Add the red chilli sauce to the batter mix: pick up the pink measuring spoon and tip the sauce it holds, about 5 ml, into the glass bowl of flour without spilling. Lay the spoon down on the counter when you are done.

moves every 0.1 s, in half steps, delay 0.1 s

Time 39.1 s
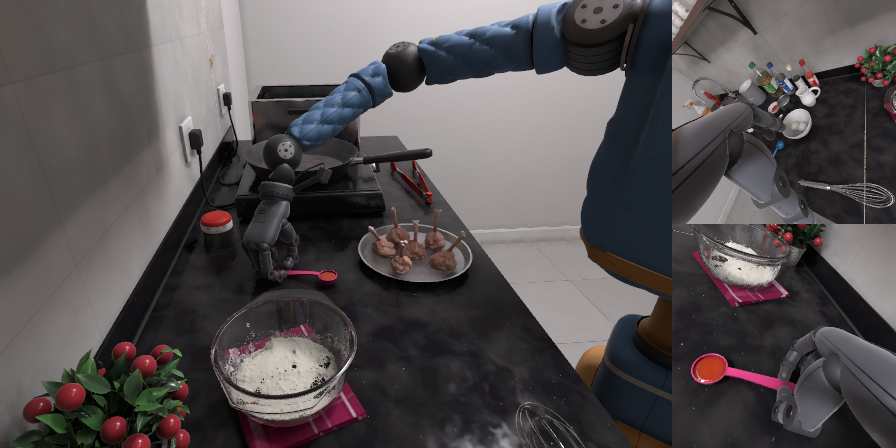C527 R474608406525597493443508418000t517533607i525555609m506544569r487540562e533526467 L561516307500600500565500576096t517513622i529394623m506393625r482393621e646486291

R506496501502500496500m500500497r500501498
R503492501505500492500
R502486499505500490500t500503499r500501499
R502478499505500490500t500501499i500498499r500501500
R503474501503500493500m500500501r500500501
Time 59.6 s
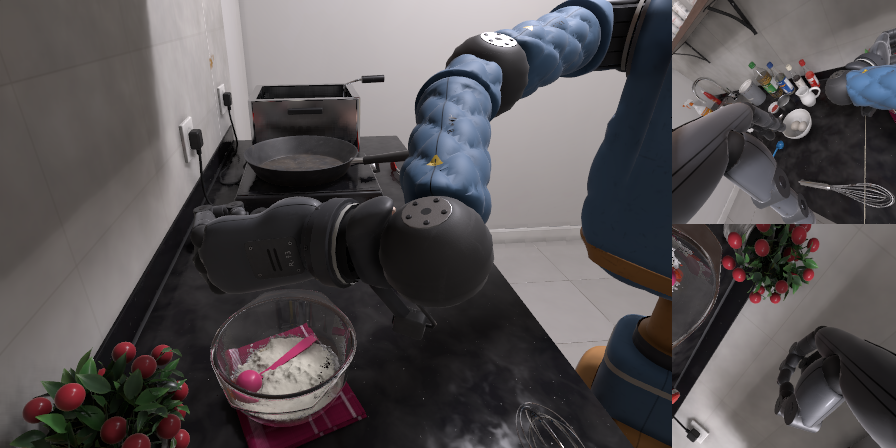C527 R473548341459509591411517458000t517539607i524549608m506544567r487542560e542518377 L561516307500600500565500576096t517513622i529394623m506393625r482393621e646486291

Rm500500501r500499501
Rt500501499m500500502
Ri500499499r500500501
hold
hold
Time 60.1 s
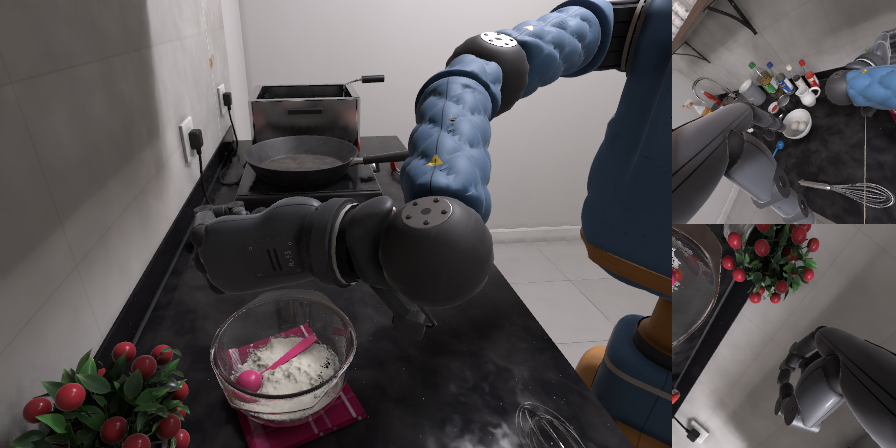C527 R473548341459509591411517458000t516539607i524550609m506544568r487541560e542518377 L561516307500600500565500576096t517513622i529394623m506393625r482393621e646486291

hold
hold
hold
hold
hold
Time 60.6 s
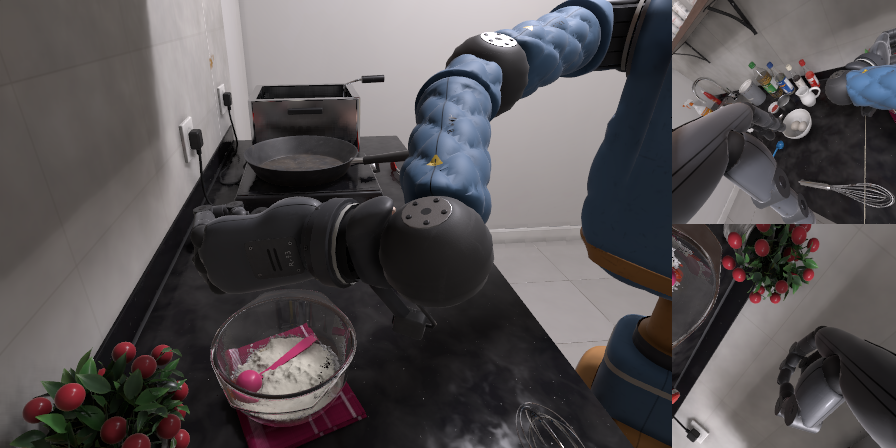C527 R473548341459509591411517458000t516539607i524550608m506544568r487541561e542518377 L561516307500600500565500576096t517513622i529394623m506393625r482393621e646486291

hold
hold
hold
hold
Rt501502499
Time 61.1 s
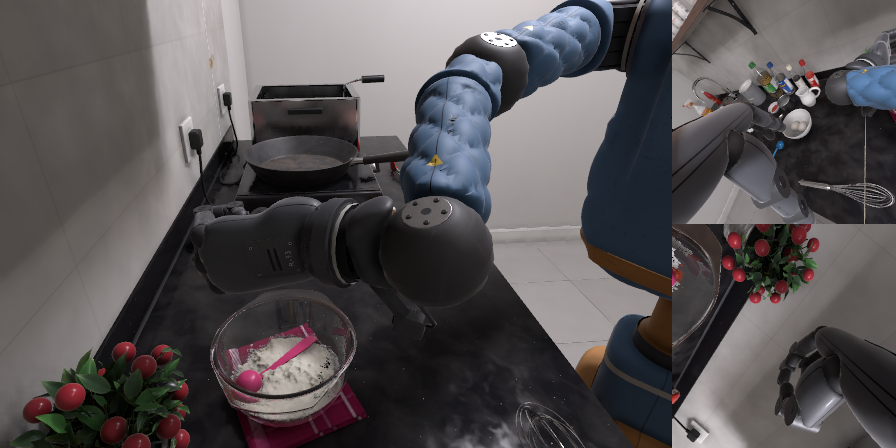C527 R473548341459509591411517458000t516539607i524550608m506544568r487541561e542518377 L561516307500600500565500576096t517513622i529394623m506393625r482393621e646486291

hold
hold
Rt501502500
hold
hold
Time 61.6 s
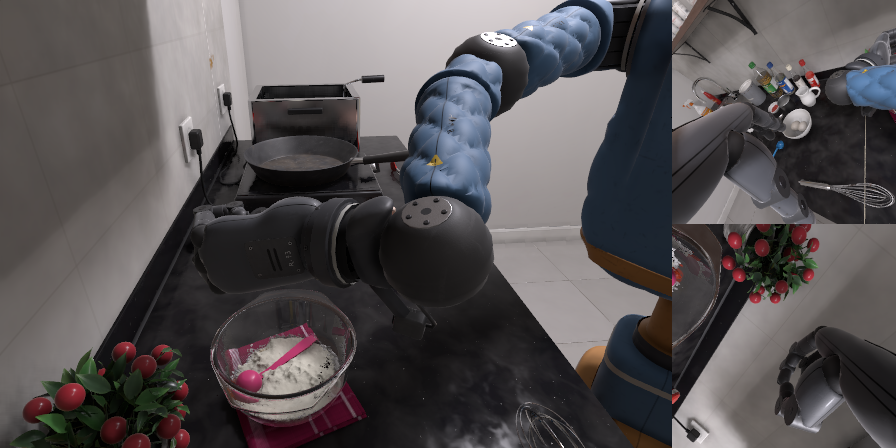C527 R473548341459509591411517458000t517539607i524550608m506544568r487541561e542518377 L561516307500600500565500576096t517513622i529394623m506393625r482393621e646486291

hold
hold
hold
hold
hold
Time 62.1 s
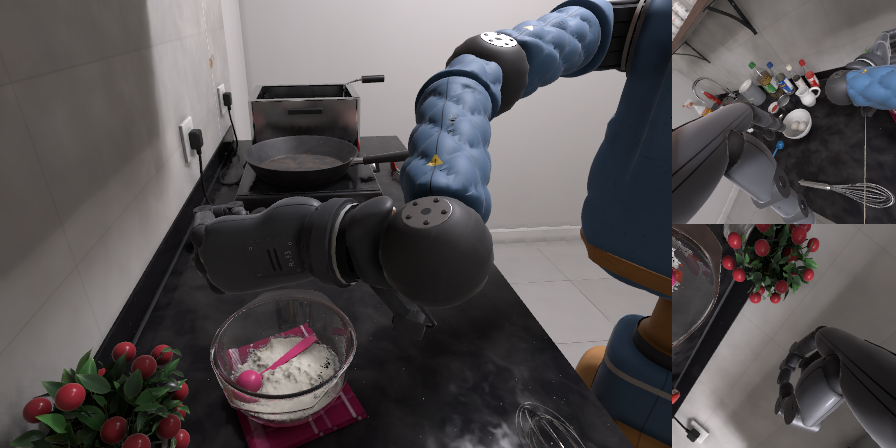C527 R473548341459509591411517458000t517539607i524550608m506544568r487541561e542518377 L561516307500600500565500576096t517513622i529394623m506393625r482393621e646486291

hold
hold
hold
hold
R507496503498496494500t501501499i500499499r500500501
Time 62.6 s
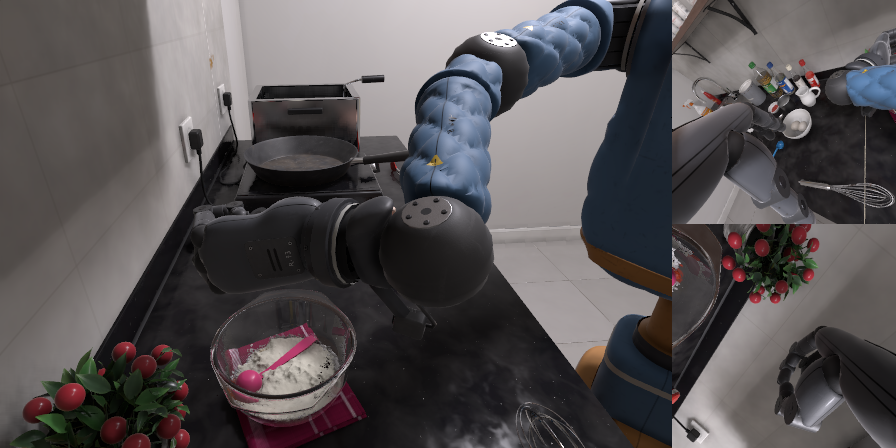C527 R473548341459509591411517458000t517539607i524550608m506544568r487541561e542518377 L561516307500600500565500576096t517513622i529394623m506393625r482393621e646486291

R508496505497492488500t500496500i500505500m500500502r500500502
R511496507492484476500t500490502i501513501m500500505r500499504
R515498509489478467500t500487501i501516501m500500506r500499505
R515500509488474463500t500489501
R515504509489472460500t500495500
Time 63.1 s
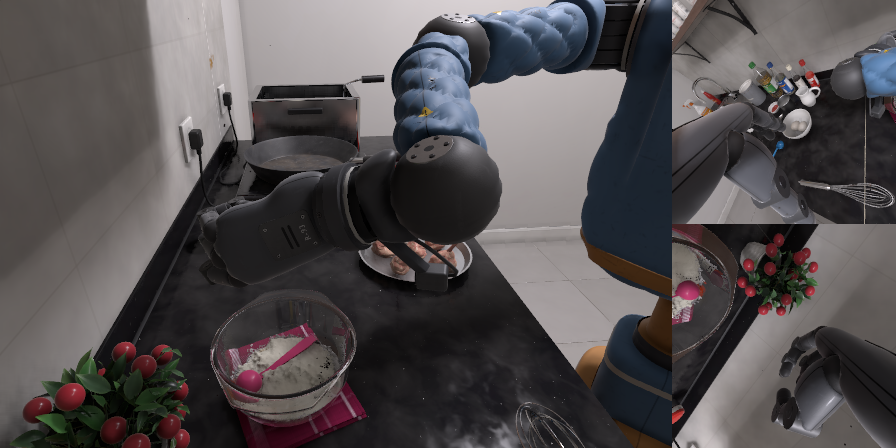C527 R474549342450523584422531445008t517529608i525563609m506544574r487540565e534513387 L561516307500600500565500576096t517513622i529394623m506393625r482393621e646486291

R516508507488472458500t500498500
R516512507486474459500
R515518509486474459500
R514520510488472458500
R513522509489472460500
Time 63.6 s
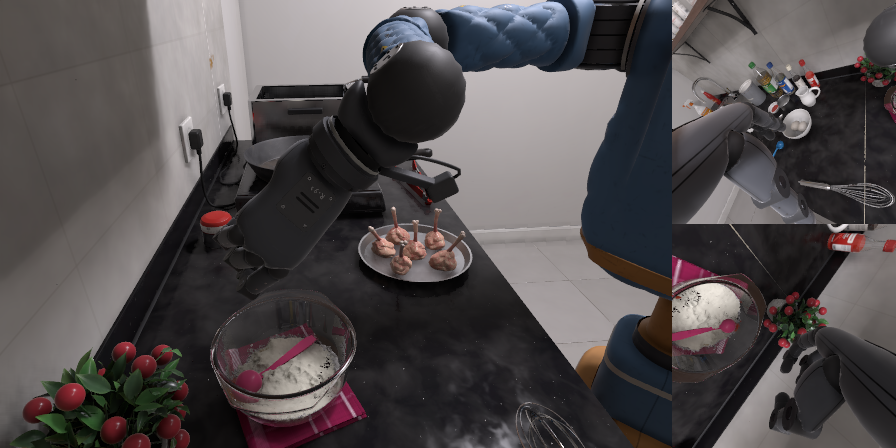C527 R477554343445550567452547426013t517526608i526567609m506544575r487540566e526511405 L561516307500600500565500576096t517513622i529394623m506393625r482393621e646486291

R511526507487474461500e491504539
R511530507486474459500
R510532508488472458500
R510536508488472458500
R507538507487474461500
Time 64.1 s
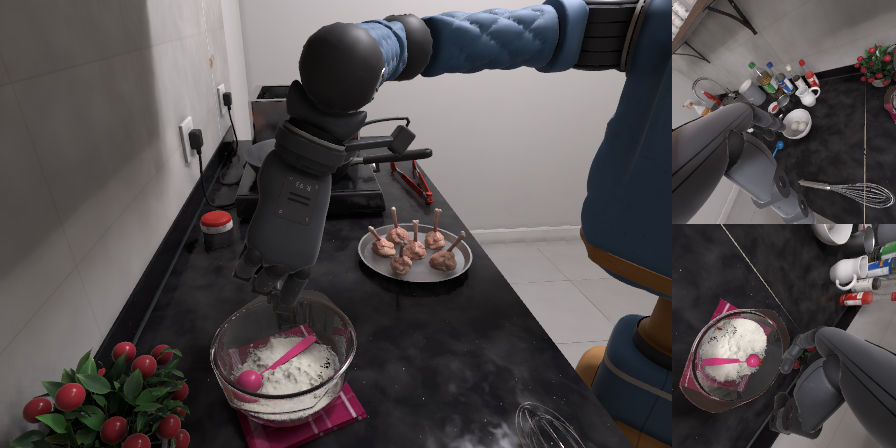C527 R480564344456578545497548413013t517526608i526567609m506544575r487540566e523513416 L561516307500600500565500576096t517513622i529394623m506393625r482393621e646486291

R506540506487474461500
R506544506489472460500
R508548505489476464500
R508552505492480472500
R505552504495488484500
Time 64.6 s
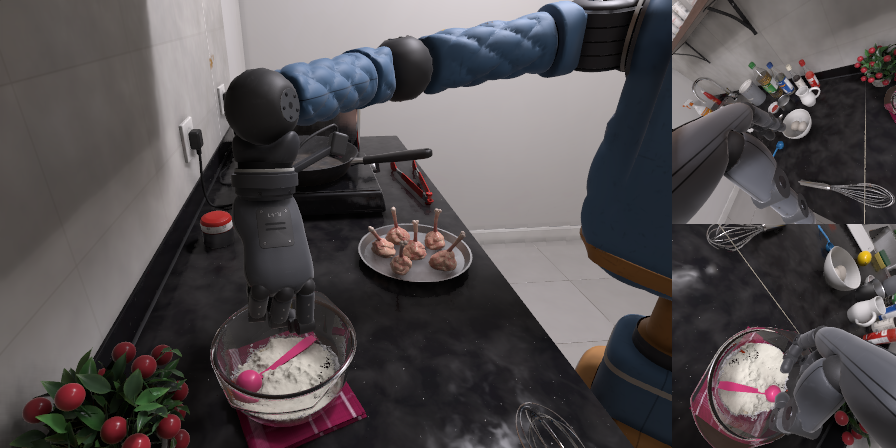C527 R482576345477593529531535411013t517526608i526567609m506544575r487540566e524520415 L561516307500600500565500576096t517513622i529394623m506393625r482393621e646486291

R506546501
R506532501
R506518501
hold
hold
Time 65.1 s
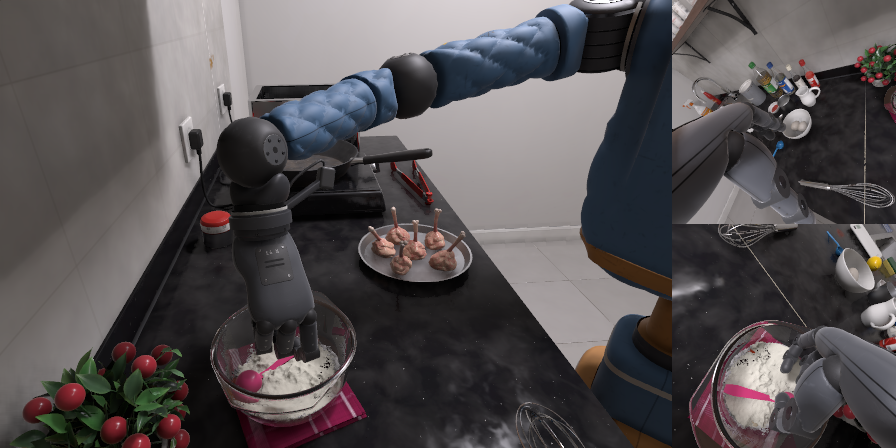C527 R482588345482595526538531413013t517526608i526567609m506544575r487540566e526526412 L561516307500600500565500576096t517513622i529394623m506393625r482393621e646486291

R504496502
hold
hold
hold
hold
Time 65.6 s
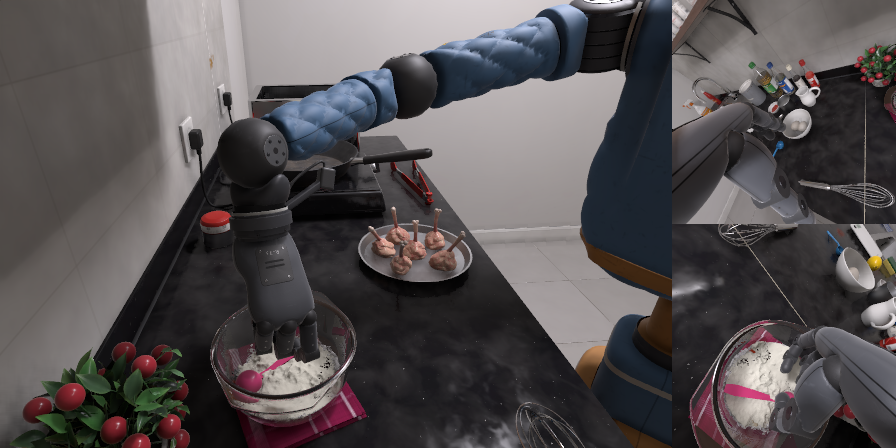C527 R482588345482595526538531413013t517526608i526567609m506544575r487540566e526526412 L561516307500600500565500576096t517513622i529394623m506393625r482393621e646486291

hold
hold
hold
hold
hold
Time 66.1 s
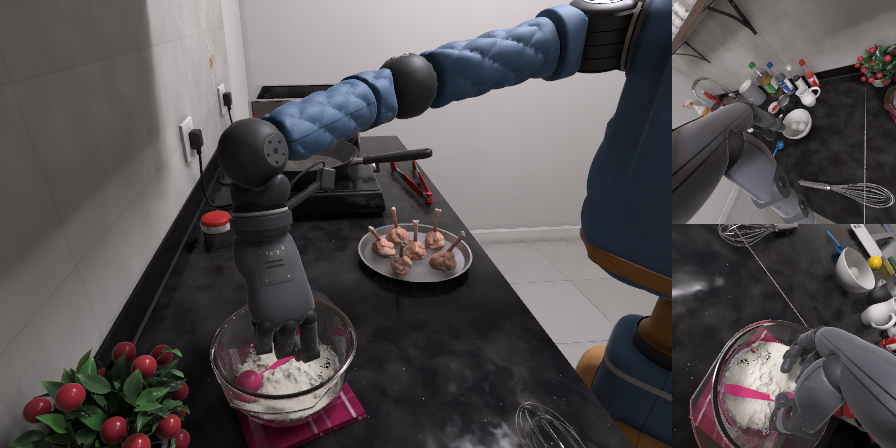C527 R482588345482595526538531413013t517526608i526567609m506544575r487540566e526526412 L561516307500600500565500576096t517513622i529394623m506393625r482393621e646486291

hold
hold
hold
hold
hold
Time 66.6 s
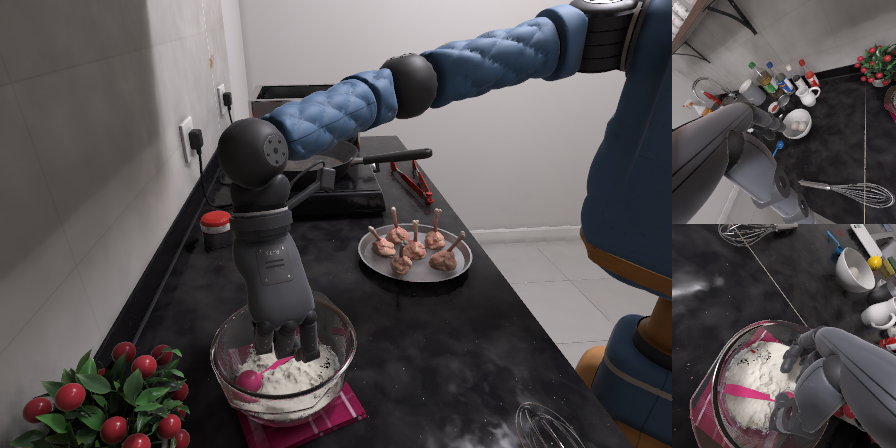C527 R482588345482595526538531413013t517526608i526567609m506544575r487540566e526526412 L561516307500600500565500576096t517513622i529394623m506393625r482393621e646486291

hold
hold
hold
hold
hold
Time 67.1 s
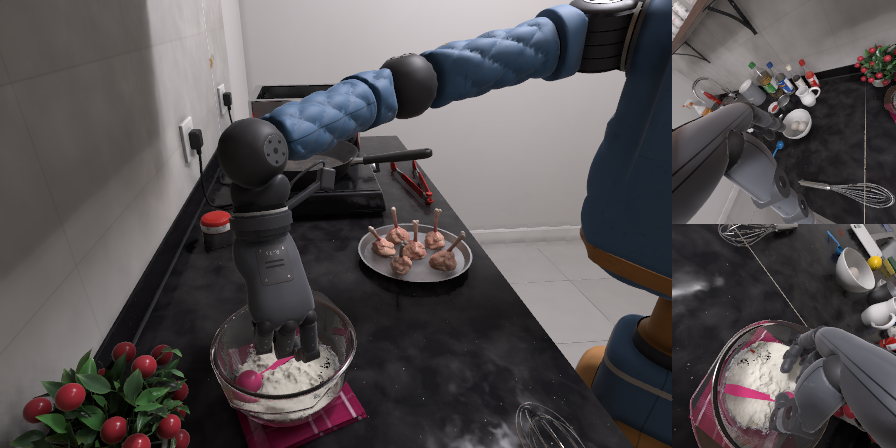C527 R482588345482595526538531413013t517526608i526567609m506544575r487540566e526526412 L561516307500600500565500576096t517513622i529394623m506393625r482393621e646486291

hold
hold
hold
hold
hold
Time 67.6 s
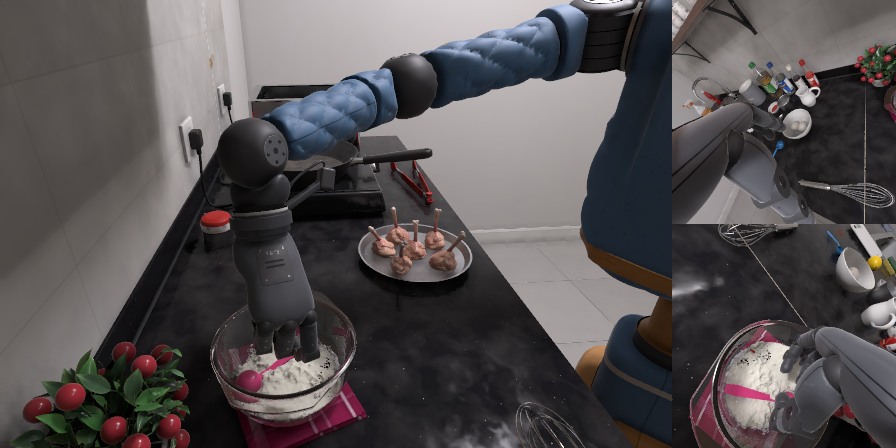C527 R482588345482595526538531413013t517526608i526567609m506544575r487540566e526526412 L561516307500600500565500576096t517513622i529394623m506393625r482393621e646486291

hold
hold
hold
hold
hold
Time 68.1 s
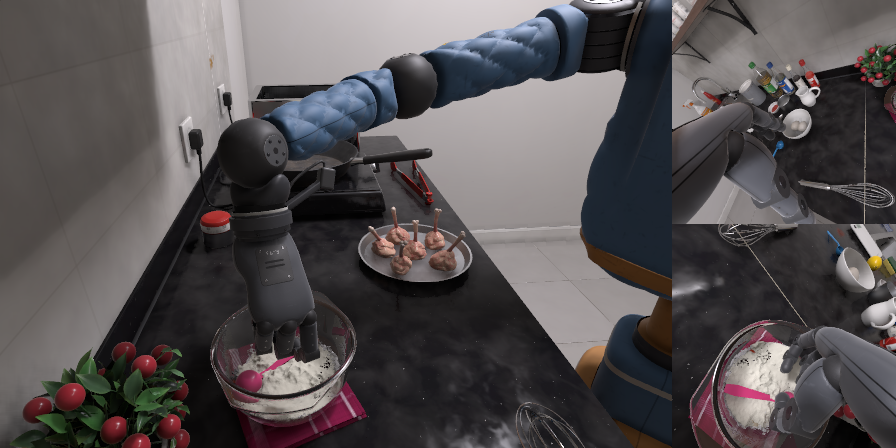C527 R482588345482595526538531413013t517526608i526567609m506544575r487540566e526526412 L561516307500600500565500576096t517513622i529394623m506393625r482393621e646486291

hold
hold
hold
hold
hold
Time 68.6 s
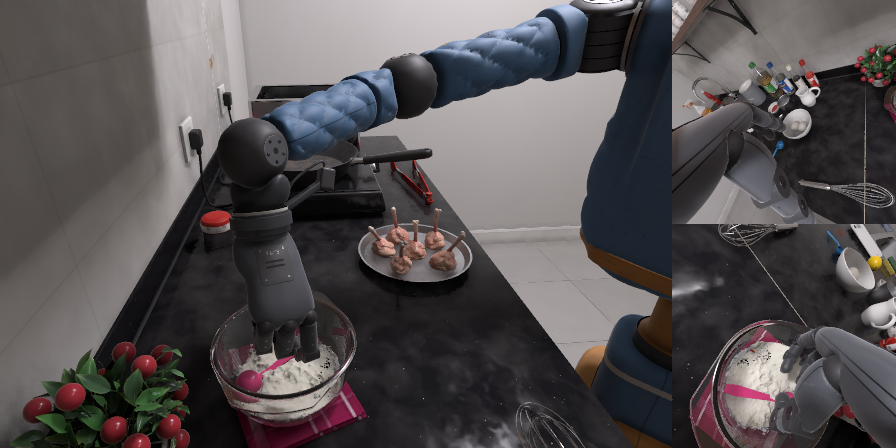C527 R482588345482595526538531413013t517526608i526567609m506544575r487540566e526526412 L561516307500600500565500576096t517513622i529394623m506393625r482393621e646486291

hold
hold
hold
hold
hold
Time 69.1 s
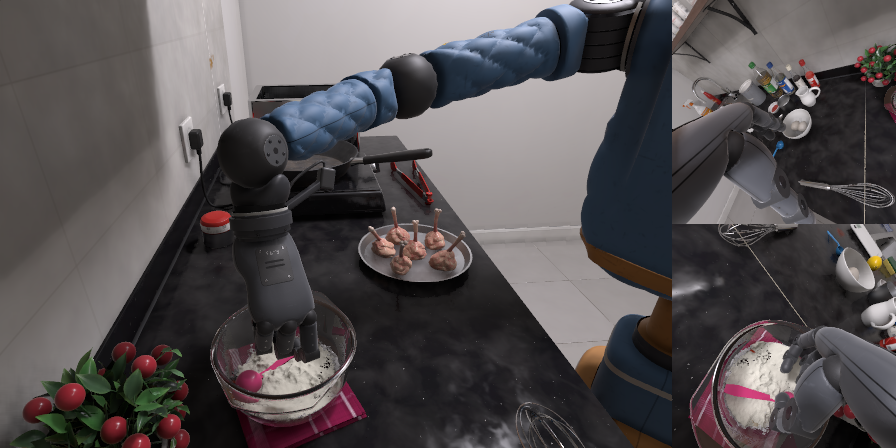C527 R482588345482595526538531413013t517526608i526567609m506544575r487540566e526526412 L561516307500600500565500576096t517513622i529394623m506393625r482393621e646486291

hold
hold
hold
hold
hold
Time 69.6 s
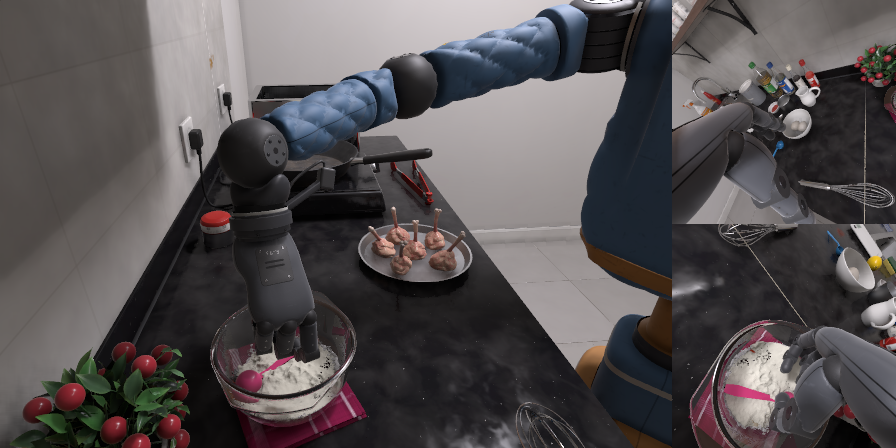C527 R482588345482595526538531413013t517526608i526567609m506544575r487540566e526526412 L561516307500600500565500576096t517513622i529394623m506393625r482393621e646486291

hold
hold
hold
hold
hold
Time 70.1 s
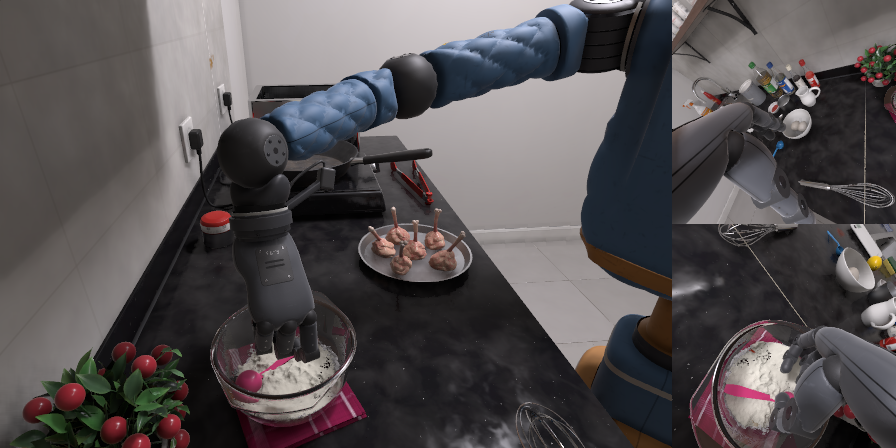C527 R482588345482595526538531413013t517526608i526567609m506544575r487540566e526526412 L561516307500600500565500576096t517513622i529394623m506393625r482393621e646486291

hold
hold
hold
hold
hold
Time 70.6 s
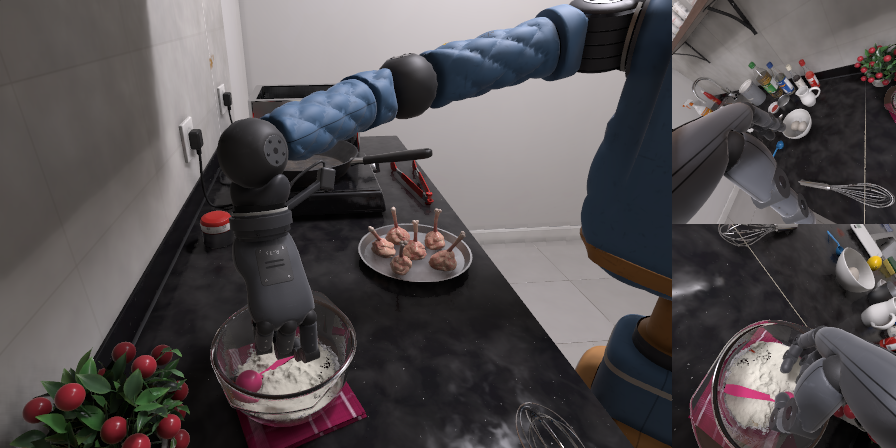C527 R482588345482595526538531413013t517526608i526567609m506544575r487540566e526526412 L561516307500600500565500576096t517513622i529394623m506393625r482393621e646486291

hold
hold
hold
hold
hold
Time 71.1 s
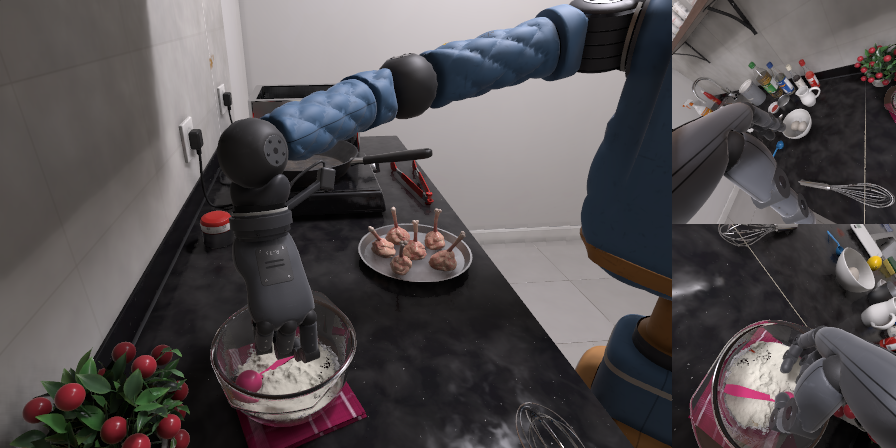C527 R482588345482595526538531413013t517526608i526567609m506544575r487540566e526526412 L561516307500600500565500576096t517513622i529394623m506393625r482393621e646486291

hold
hold
hold
hold
hold
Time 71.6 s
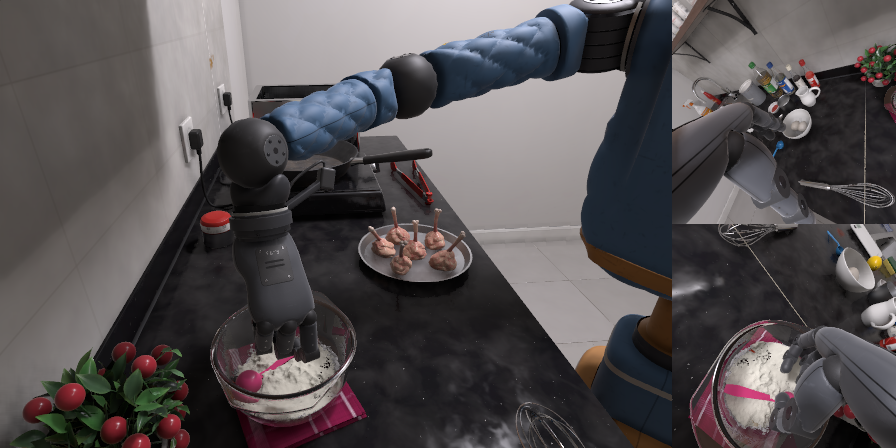C527 R482588345482595526538531413013t517526608i526567609m506544575r487540566e526526412 L561516307500600500565500576096t517513622i529394623m506393625r482393621e646486291

hold
hold
hold
hold
hold
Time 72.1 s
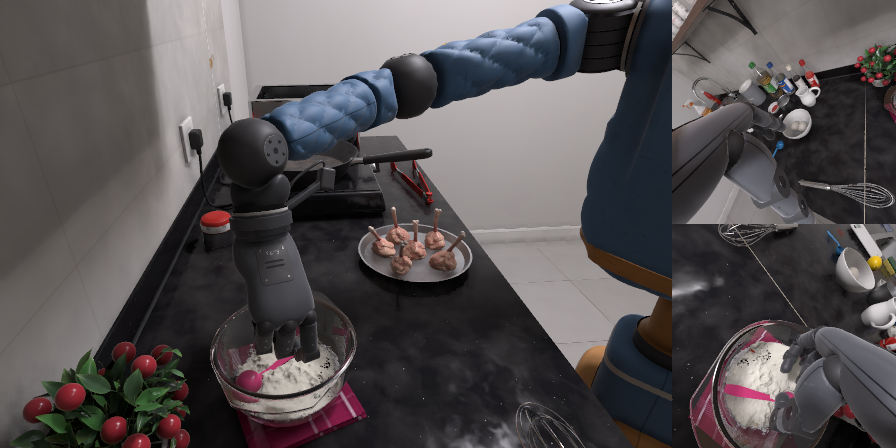C527 R482588345482595526538531413013t517526608i526567609m506544575r487540566e526526412 L561516307500600500565500576096t517513622i529394623m506393625r482393621e646486291

hold
hold
hold
hold
hold
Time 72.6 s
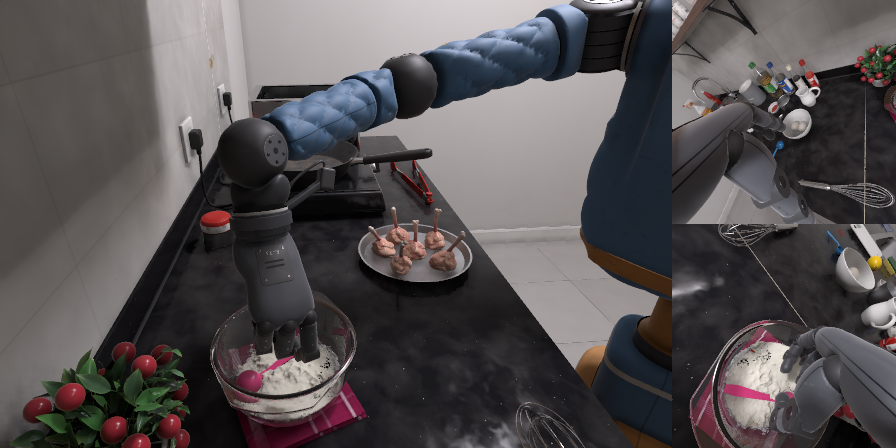C527 R482588345482595526538531413013t517526608i526567609m506544575r487540566e526526412 L561516307500600500565500576096t517513622i529394623m506393625r482393621e646486291

hold
hold
hold
hold
hold
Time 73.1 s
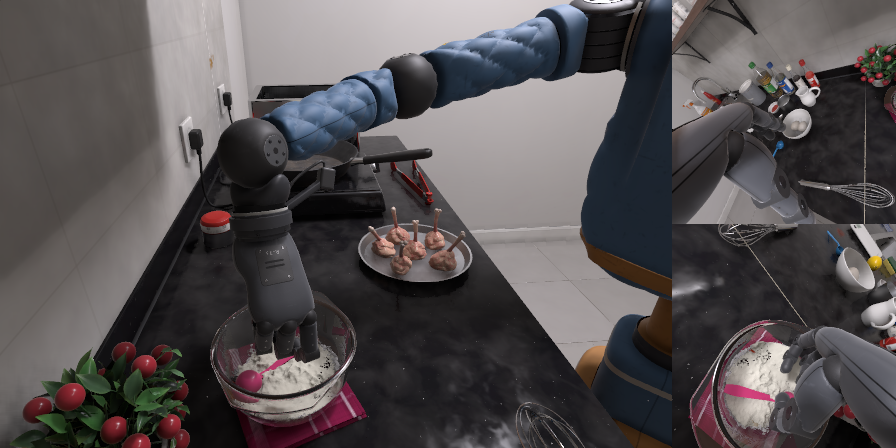C527 R482588345482595526538531413013t517526608i526567609m506544575r487540566e526526412 L561516307500600500565500576096t517513622i529394623m506393625r482393621e646486291

hold
hold
hold
hold
hold
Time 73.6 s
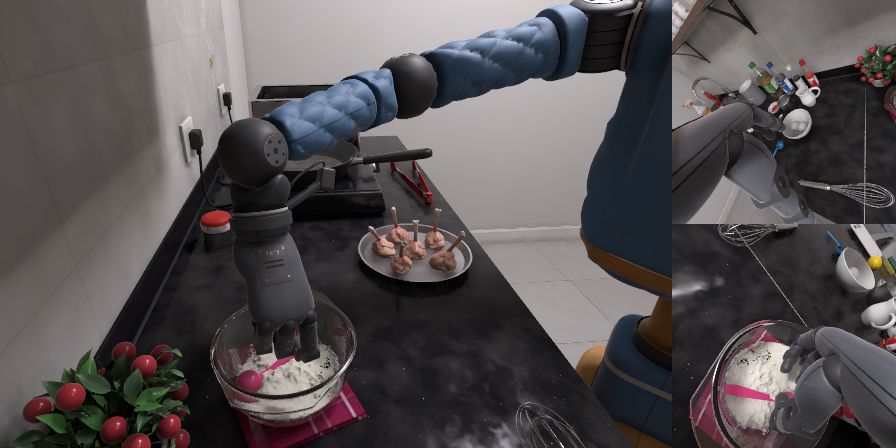C527 R482588345482595526538531413013t517526608i526567609m506544575r487540566e526526412 L561516307500600500565500576096t517513622i529394623m506393625r482393621e646486291

hold
hold
hold
hold
hold
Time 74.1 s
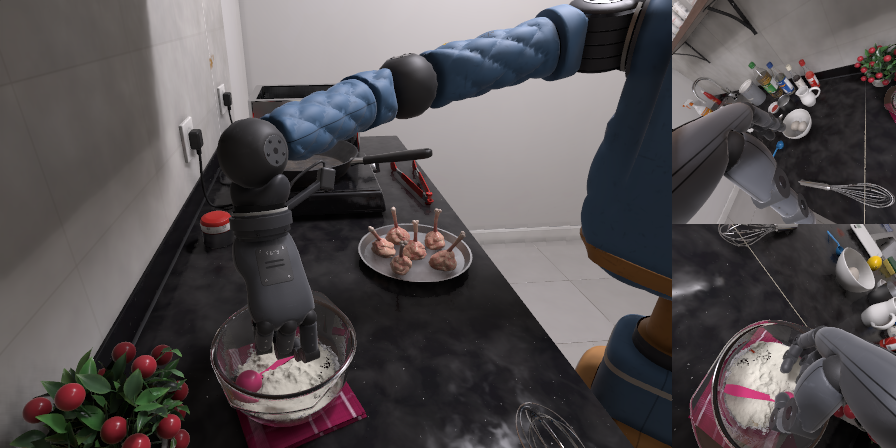C527 R482588345482595526538531413013t517526608i526567609m506544575r487540566e526526412 L561516307500600500565500576096t517513622i529394623m506393625r482393621e646486291

hold
hold
hold
hold
hold
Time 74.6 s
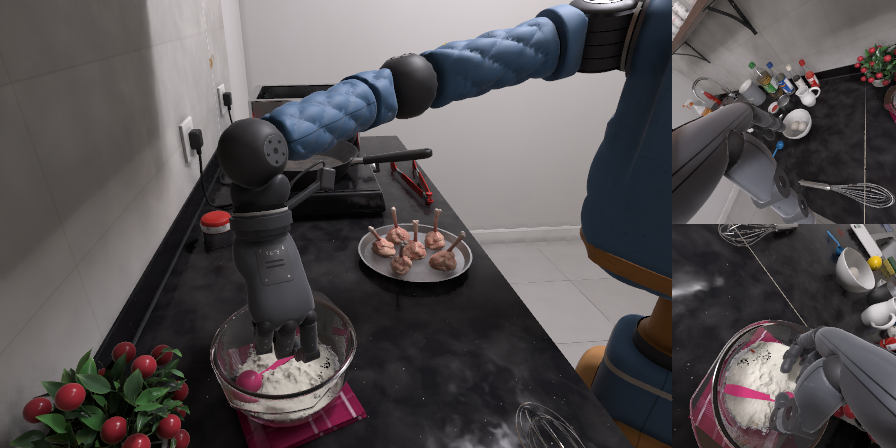C527 R482588345482595526538531413013t517526608i526567609m506544575r487540566e526526412 L561516307500600500565500576096t517513622i529394623m506393625r482393621e646486291

hold
hold
hold
hold
hold
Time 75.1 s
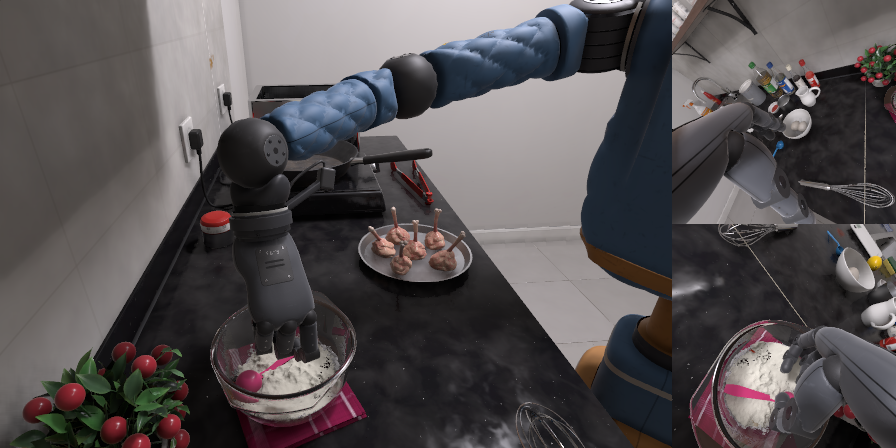C527 R482588345482595526538531413013t517526608i526567609m506544575r487540566e526526412 L561516307500600500565500576096t517513622i529394623m506393625r482393621e646486291

hold
hold
hold
hold
hold
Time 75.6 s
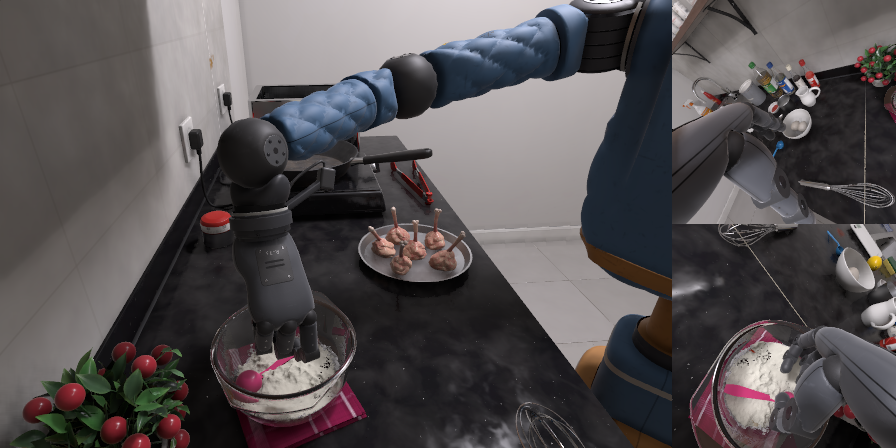C527 R482588345482595526538531413013t517526608i526567609m506544575r487540566e526526412 L561516307500600500565500576096t517513622i529394623m506393625r482393621e646486291

hold
hold
hold
hold
hold
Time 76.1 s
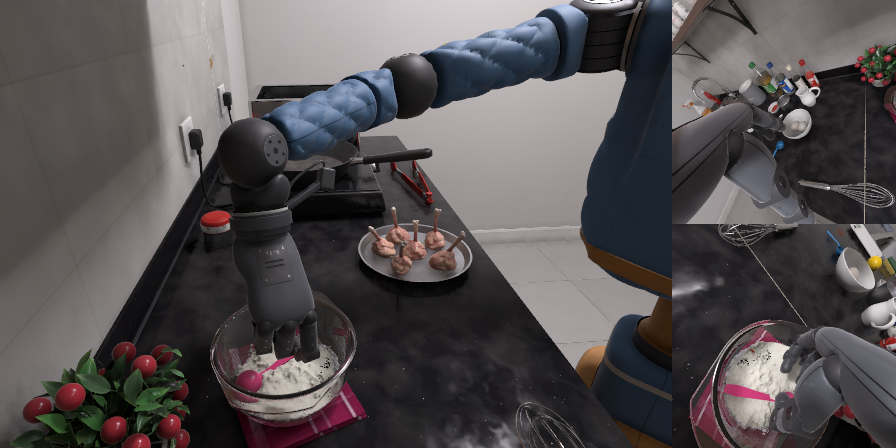C527 R482588345482595526538531413013t517526608i526567609m506544575r487540566e526526412 L561516307500600500565500576096t517513622i529394623m506393625r482393621e646486291

hold
hold
hold
hold
hold
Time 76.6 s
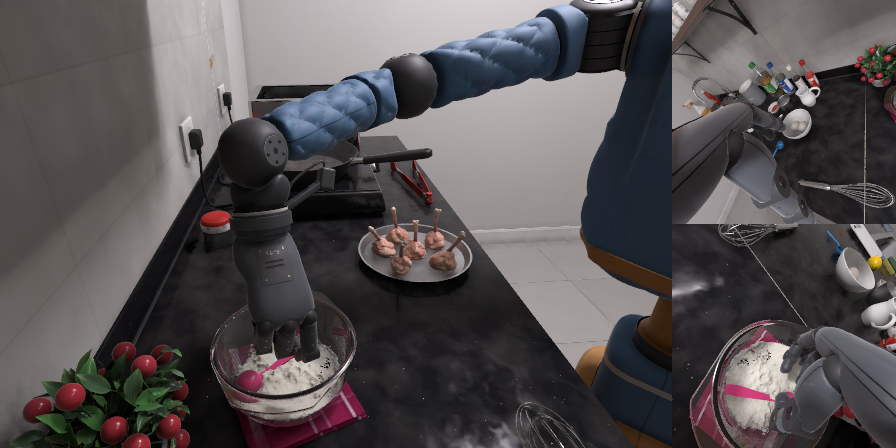C527 R482588345482595526538531413013t517526608i526567609m506544575r487540566e526526412 L561516307500600500565500576096t517513622i529394623m506393625r482393621e646486291

hold
hold
hold
hold
hold
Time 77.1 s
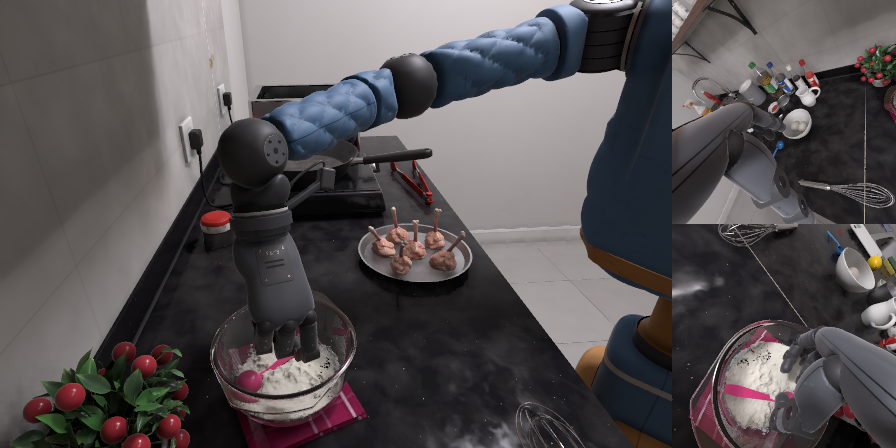C527 R482588345482595526538531413013t517526608i526567609m506544575r487540566e526526412 L561516307500600500565500576096t517513622i529394623m506393625r482393621e646486291

hold
hold
hold
hold
hold
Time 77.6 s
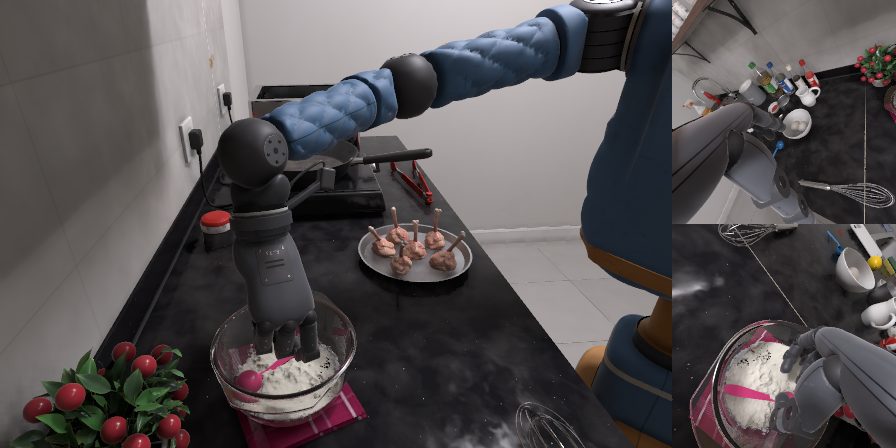C527 R482588345482595526538531413013t517526608i526567609m506544575r487540566e526526412 L561516307500600500565500576096t517513622i529394623m506393625r482393621e646486291

hold
hold
hold
hold
hold
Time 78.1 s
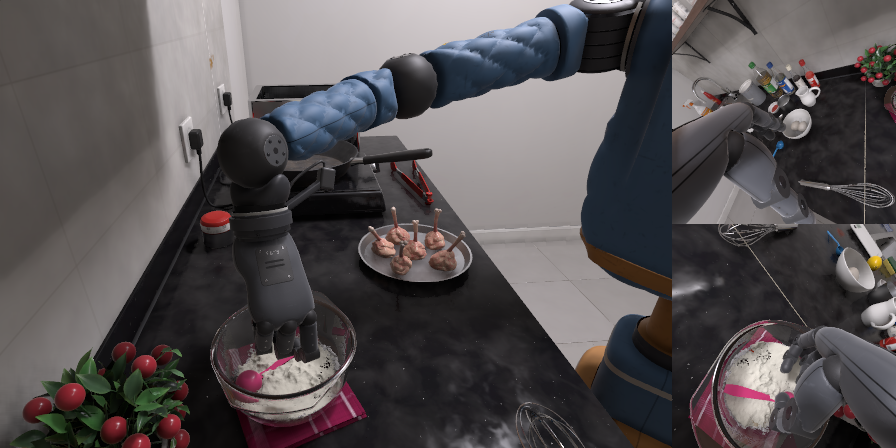C527 R482588345482595526538531413013t517526608i526567609m506544575r487540566e526526412 L561516307500600500565500576096t517513622i529394623m506393625r482393621e646486291

hold
hold
hold
hold
hold
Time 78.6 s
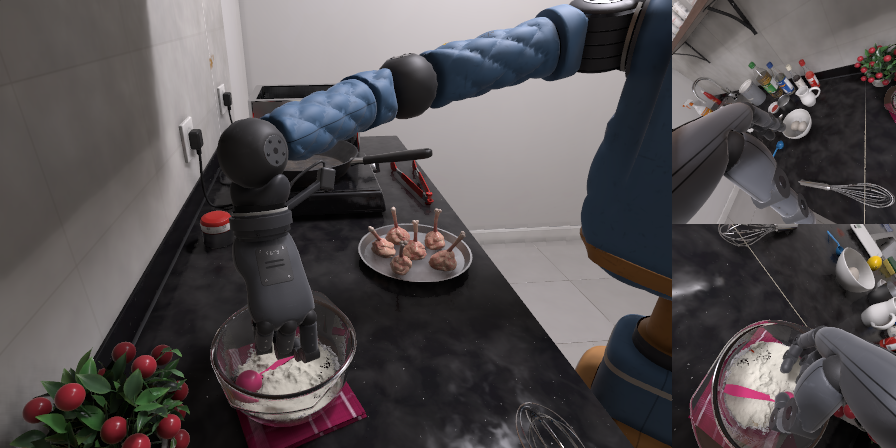C527 R482588345482595526538531413013t517526608i526567609m506544575r487540566e526526412 L561516307500600500565500576096t517513622i529394623m506393625r482393621e646486291

hold
hold
hold
hold
hold
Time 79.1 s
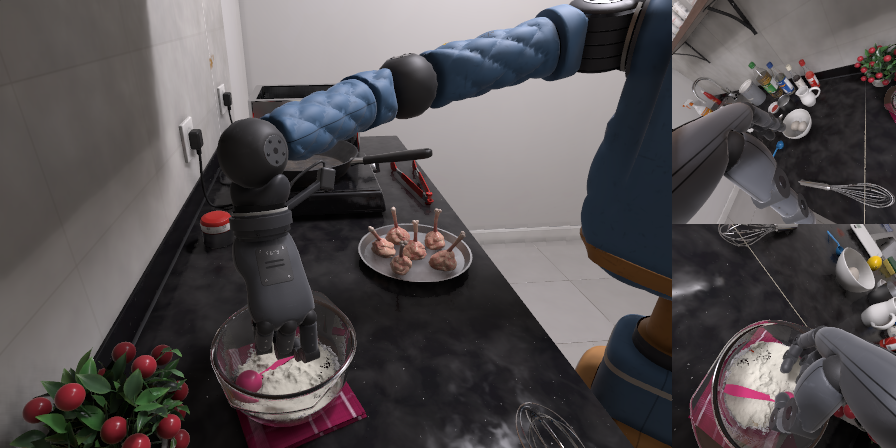C527 R482588345482595526538531413013t517526608i526567609m506544575r487540566e526526412 L561516307500600500565500576096t517513622i529394623m506393625r482393621e646486291

hold
hold
hold
hold
hold
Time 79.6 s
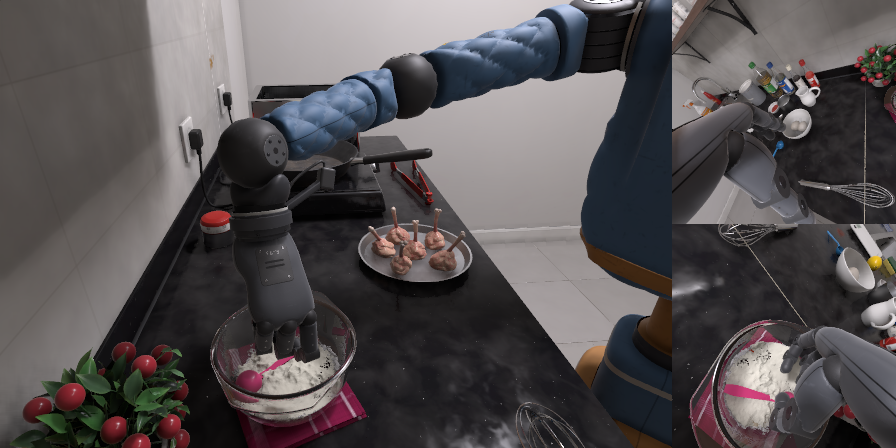C527 R482588345482595526538531413013t517526608i526567609m506544575r487540566e526526412 L561516307500600500565500576096t517513622i529394623m506393625r482393621e646486291

hold
hold
hold
R503502501497500499500t501502500i500498500
R501510502493500500500t501503499i500497499
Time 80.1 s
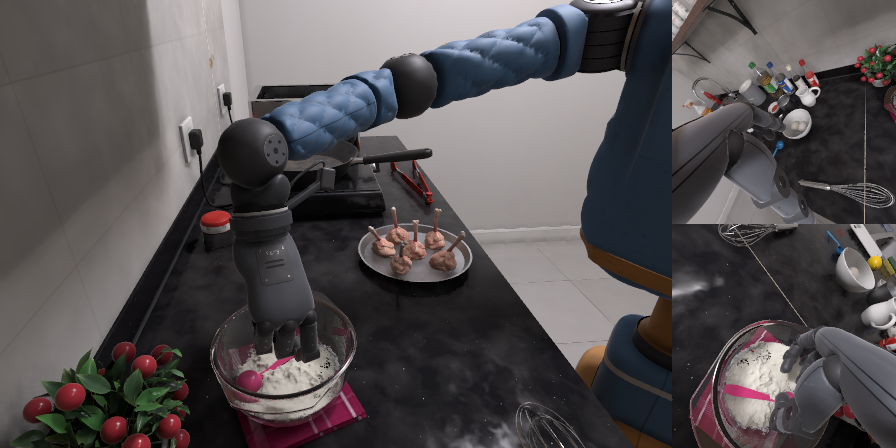C527 R482588345482595525538530412013t517526608i526567609m506544575r487540566e526526412 L561516307500600500565500576096t517513622i529394623m506393625r482393621e646486291

R499522506487498501500t501502500i500498500
R495530508481498503500t500502499i500498499
R492536510479498504500t499500500i500500501
R489536509481498503500t499500500i500501500
R493530507487500501500t500499500i500501500
